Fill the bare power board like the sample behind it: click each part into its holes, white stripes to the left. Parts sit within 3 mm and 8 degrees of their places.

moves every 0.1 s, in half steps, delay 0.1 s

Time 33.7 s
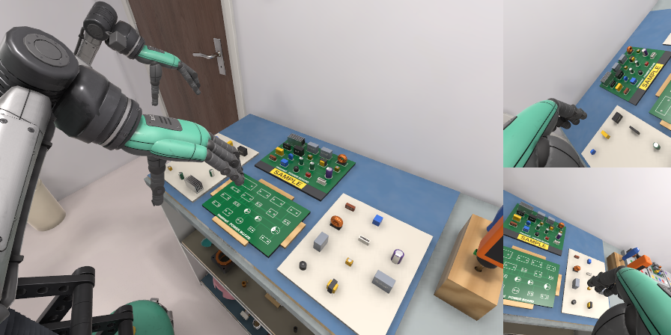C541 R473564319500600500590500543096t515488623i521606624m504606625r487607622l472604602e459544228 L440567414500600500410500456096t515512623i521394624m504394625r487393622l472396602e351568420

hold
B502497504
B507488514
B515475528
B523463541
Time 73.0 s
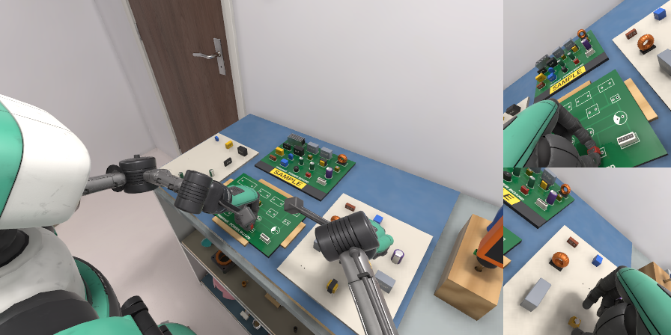C541 R540623321500600499569500572016t515525625i515568625m506544574r491540566l479539559e522580218 L486625348503600498443501418000t516464625i517446626m507455562r490457556l478458551e410608381

R498510499500498500500t500505500i500496500 L503500499499508502500e496492507
R499520497502498501500t500506500i500495500 L504502497499514502500e494486513
R501522498t500506500i500495500 L503502499499510502500e493484514
R500518500t500505500i500495500 L500504500
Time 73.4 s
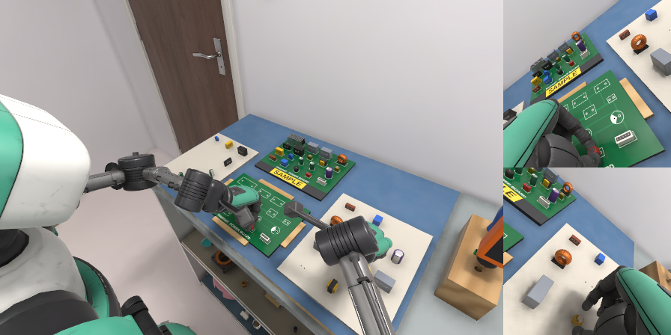C541 R540626321500600500569500573009t515530625i516564626m506544574r491540566l479539559e522580218 L487625348502600498438500422000t516464625i517446626m507455562r490457556l478458551e410606382

R500510500t500505500i500495500 L500504500e497492505
Rt499505500i500495500 L500506500
Rt500505500i501494500 L500506500
Rt500505500i501494500 L500508500
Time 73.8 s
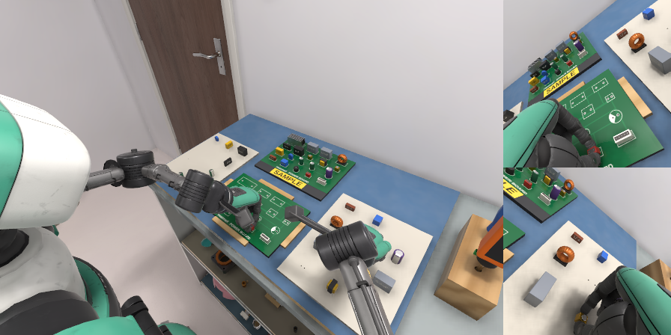C541 R540628321500600500569500573001t515535625i516559626m506544574r491540566l479539559e522581217 L487627348502600498438499422000t516464625i517446626m507455562r490457556l478458551e409605383

Rt500501500i500497500 Lt501486495
Rt501506498i501495498m500500499
Rt501511496i501490496m500500497r500500498l500500498
Rt501515495i502487495r500500497
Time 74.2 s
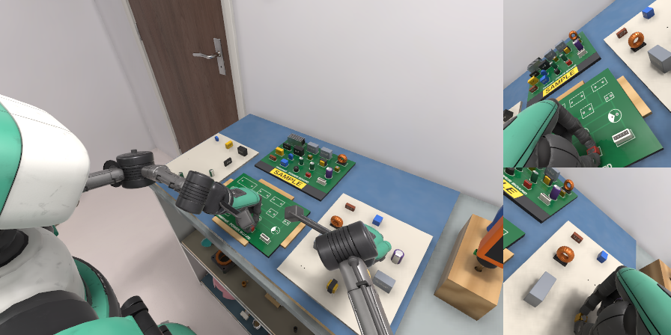C541 R540628321500600500569500573000t515536625i516557626m506544573r491540565l479539559e522581217 L487627348502600498438500422000t515464624i517446626m507455562r490457556l478458551e409605383

Rt501513495m500500497l501500497 Lt502490497i501510497
R498492499t501514495i502486495m500500497r500500497 L500500500t501497499i500503499
R498482499m500500497r500500497l501500498 Lt500501500i500499500
R500468500t502513496m500500497l500500498 L500500500t500501500
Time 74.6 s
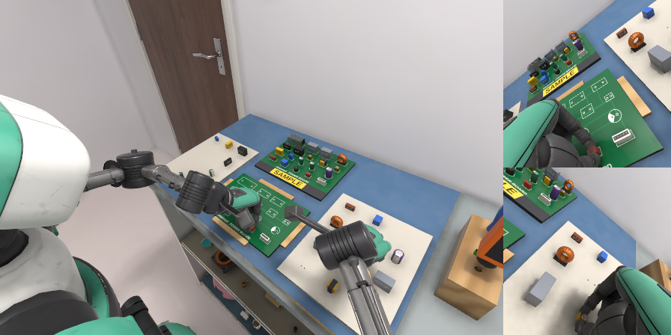C541 R540626320500600500569500573000t515537624i516557626m506544569r491540562l480539556e522580217 L487627348502600498438499422000t515465624i517445626m507455562r490457556l478458551e409605383

R500460500m500500497r500500497l500500498 Lt500502500i500498500
R498464499497500501500 L500498500t500502500i500498500
R497472501m500500497r499501497l500501498 L500496500t500505500i499493500m500500502r500501501l500501501
R499484502 L500488500t500503500r500500503e503488504
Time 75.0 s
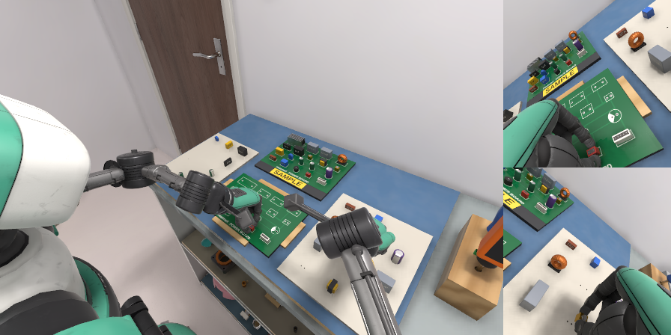C541 R540619320500600499569501573000t515537624i516557626m506544566r491540559l479540554e522579218 L487627348502600498438499422004t515468625i517442626m507455563r490457556l478458551e409605383

L499480497t500501500i499496500m500500505r500501504l501502505e505478507
Rm500501497r500501499l500501498 L495480493m500503506r500502507l500501504e505476507
L490486488m500501507l501502504e505480507
L487492487r500500503l501502503e504484506
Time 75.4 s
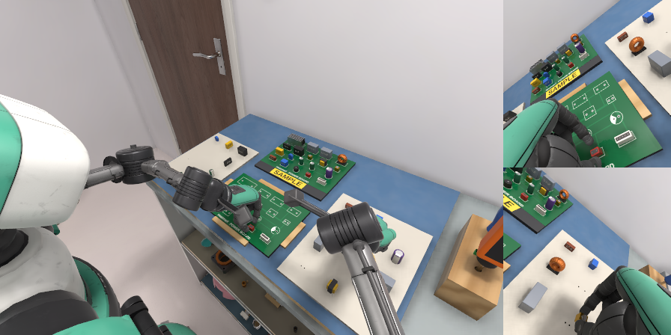C541 R540619321500600499569501573000t515537624i516557626m506545563r490541557l478541552e522579218 L486623347502600498438500422006t515469625i516438626m507458569r490459563l478460556e410601384

Rr500501499l500501499 L487498485m499499504r500500502l501501503e503486504
L492502489r500500502e500486504
L496506496m500500502e499486506
Rr499502499 L496516500l500500501e494490508
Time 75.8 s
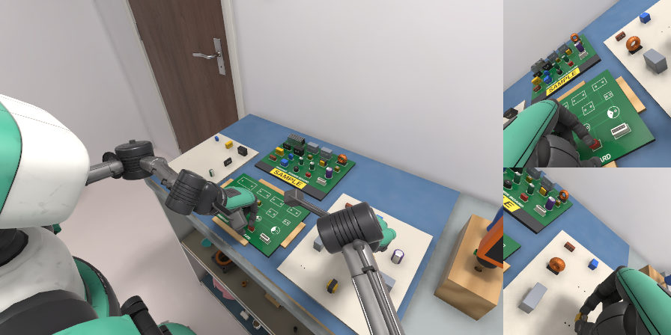C541 R540619321500600499569501573000t515537624i516557626m506545563r490542556l478542551e522579218 L484624344502600498438500422007t515469625i516438626m506457573r490459565l479461558e411598385

L496522503m500500501r500501501e492494507
L493530501i499499500l500499501e489496508
L490538502498500504500i499497500e487500507
L490538502e491504504
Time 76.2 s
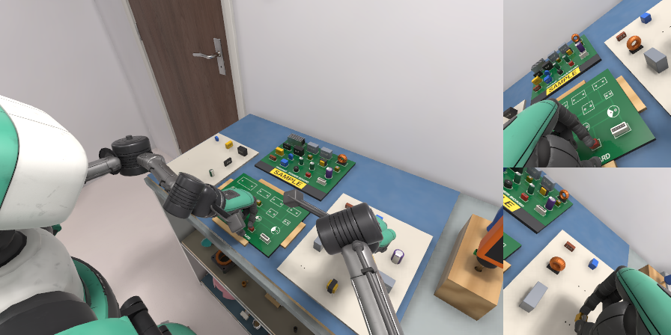C541 R540618320500600499569501573000t515537624i516557626m506545563r489543556l478542551e522579218 L484624345505600499438502422005t515469625i516441624m506457574r490460566l479461559e409595387

L493534501i498495501e495506502
L496514498e505490503
L499494497i497494503e512470504
R502498501 L499492497e508474502
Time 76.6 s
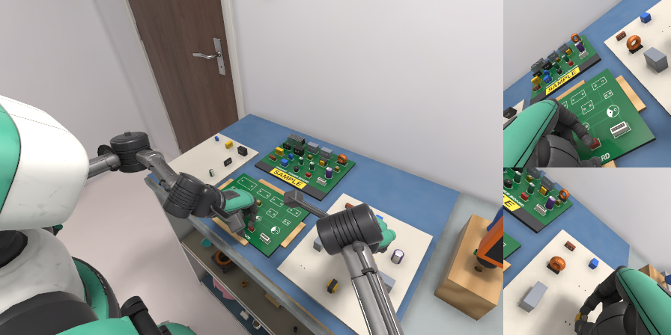C541 R540619320500600499569501573000t515537624i516557626m506545563r489543556l478542551e522580219 L484624344503600498437501422007t515469625i515438625m506457574r490460566l479461560e410592388

L500494500i498496502
Li499499500
Li500502499
L500496500t500501500i500502499
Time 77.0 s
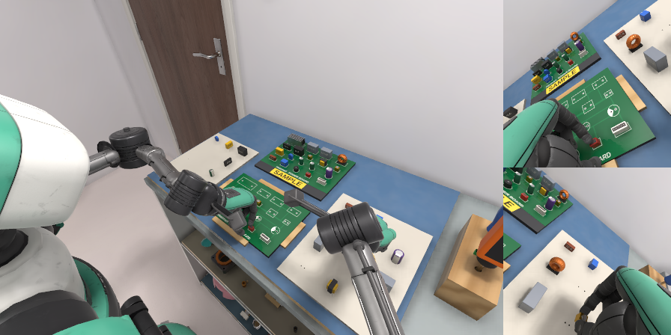C541 R540618320500600499569501573000t515537624i516557626m506545563r489543556l478542551e522579218 L484624344502600498438499422008t515469625i515435626m506457574r490460566l479461560e410590388

L497482505500496500500t500506500i500495499e500478504
R496498503 L491468518500488500500t500508500i500493500e497456510
R489492508 L474462547502464501500e487436516
R480490517 L458466580501440503500e471424521
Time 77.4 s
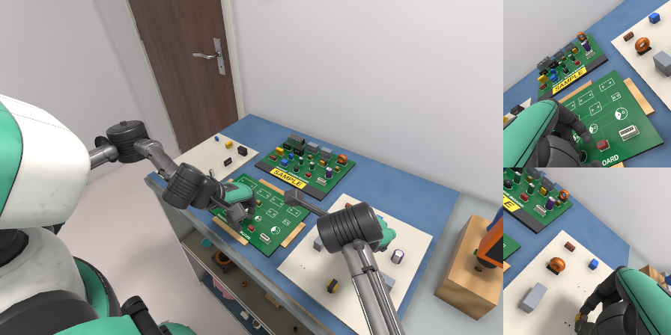C541 R539618321500600499569501573000t515537624i516557626m506545563r489543556l478542551e523579219 L482618349502600498447500415017t515476625i515431626m506457574r490460566l479461560e409583390

R462488535 L447476601501426503500e460416522
R444492553500502500500 L444486608501420503500e456414516
R432498564 L443492610501418503500e454420511
R427502571500504500500 L443494610501416503500e455422504
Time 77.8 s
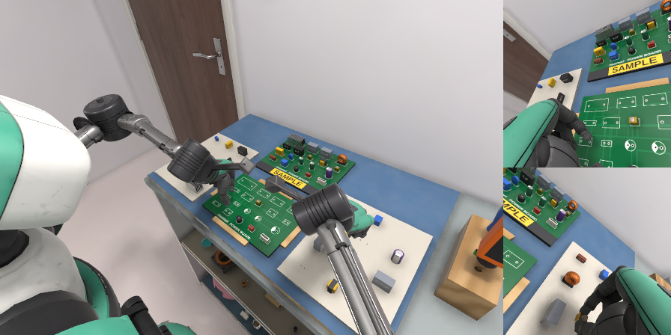C541 R529616331500600499569501572000t515537624i516557626m506545563r489543556l478542551e527581230 L471615370502600499498499400019t515477624i515430626m506457574r490460566l479461560e400566394

R424510571e517512596 L441500609501416503500e461428498
R427514571502504501500e511510595 L441504609501418503500e468436493
R433520563 L444508606501420503500e475448492
R442528554503502499500 L449516597501426503500e485462490
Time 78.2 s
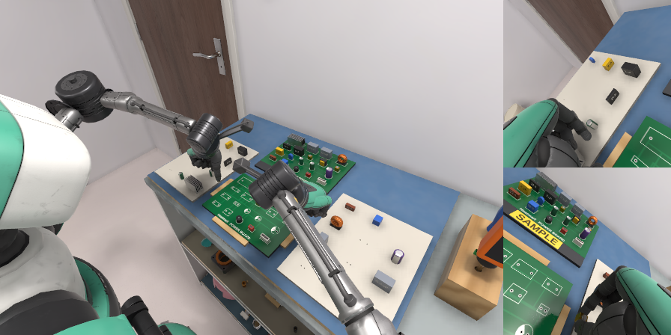C541 R515620345499600499571501570000t515537624i516557626m506545563r489543556l478542551e529584250 L459616392500600500553499416019t515477624i515430626m506457574r490460566l479461560e392553393

R462530535 L463522569501448503500e496472491
R482532513 L478530538501470503500e501496498
R496516503 L492516516502488501500e503500499
Le500500500
